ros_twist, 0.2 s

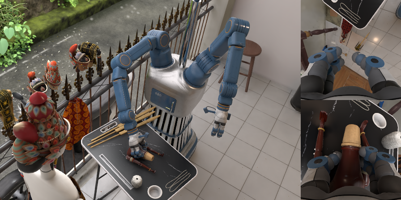R 587 109 725, 20 66 -72, 96 1 27, 33, tips 0 -29 116, 17 25 116, -13 28 117. L 417 420 977, 40 14 -91, -85 -32 -42, 18, tips 0 14 116, 15 -28 119, -15 -26 120. Camera 1500 564 2086, -65 -32 -68, -53 84 11

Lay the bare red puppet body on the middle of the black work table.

right_twist: {linear: {x: 0.002, y: -0.001, z: 0.013}, angular: {x: 0.00, y: 0.00, z: 0.00}}
right_gripper: {position: 0.033}
right_thumb: {thumb_x: 0.000, thumb_y: -0.045, thumb_z: 0.020}
right_index: {index_x: 0.002, index_y: 0.026, index_z: 0.008}
right_middle: {middle_x: 0.007, middle_y: 0.034, middle_z: 0.010}
left_twist: {linear: {x: 0.000, y: 0.000, z: 0.000}, angular: {x: 0.00, y: 0.00, z: 0.00}}
left_gripper: {position: 0.039}
left_thumb: {thumb_x: 0.000, thumb_y: 0.051, thumb_z: 0.003}
left_index: {index_x: 0.000, index_y: -0.055, index_z: 0.004}
left_middle: {middle_x: 0.000, middle_y: -0.056, middle_z: 0.004}
